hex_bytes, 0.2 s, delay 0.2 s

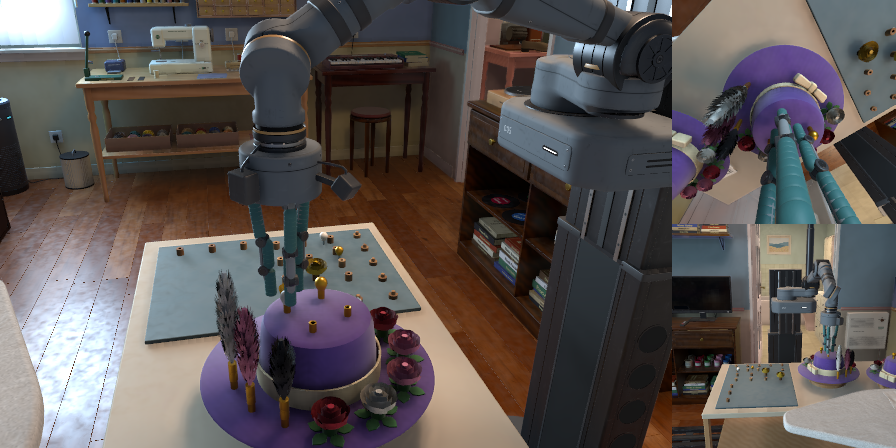R -67 386 655, 0 100 0, -32 0 95, 28. Camera 1336, 0 41 91, 100 0 0

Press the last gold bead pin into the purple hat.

6D6A1B82B80080C796CE3
